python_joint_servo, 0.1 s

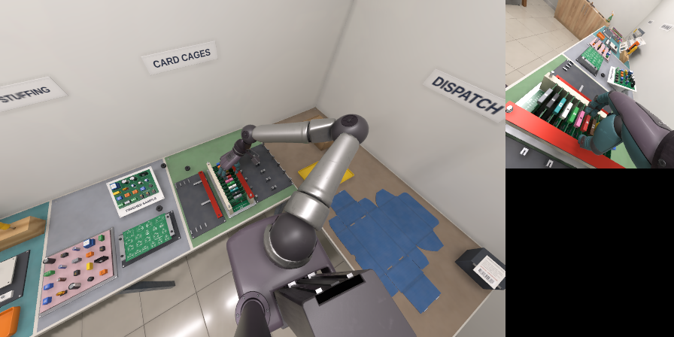R joints 54 74 71 107 -42 48 -72, 448 79 121, 2 1 -100, -14 99 0, 44, tips 15 18 125, 24 76 126, 7 78 126, -10 41 60, -21 40 55. Torso joints 807. Base. Camera 8 127 824, 52 -19 -84, -34 -94 0
arm.servo_j([0.944, 1.295, 1.237, 1.865, -0.728, 0.831, -1.250])
arm.gripper.move(0.044)
arm.move_thumb(0.015, 0.018, 0.125)
arm.move_index(0.024, 0.076, 0.126)
arm.move_middle(0.007, 0.078, 0.126)
arm.move_ring(-0.010, 0.041, 0.060)
arm.move_little(-0.021, 0.040, 0.055)
torso.move(0.807)
base.move(0.000, 0.000, 0.000)

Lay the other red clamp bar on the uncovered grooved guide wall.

arm.servo_j([0.740, 1.247, 1.223, 1.863, -0.724, 0.728, -1.080])
arm.move_middle(0.006, 0.077, 0.125)
arm.move_ring(-0.010, 0.040, 0.065)
arm.move_little(-0.021, 0.040, 0.057)
